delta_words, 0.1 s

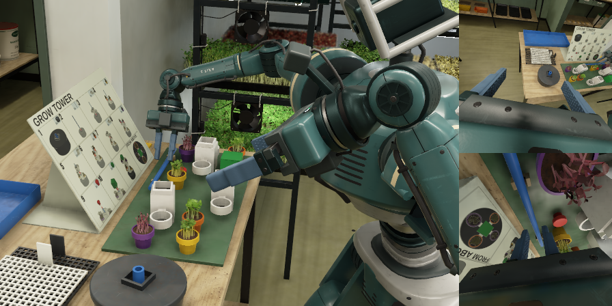R -152 680 1462, -8 87 -49, 99 0 -16, 26. L 28 299 636, -74 56 37, 45 0 89, 110. Base. Camera 737, 2 41 91, 100 -4 0

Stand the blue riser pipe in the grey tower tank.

R left 1 down 18 near 5 tipaway 0 L right 0
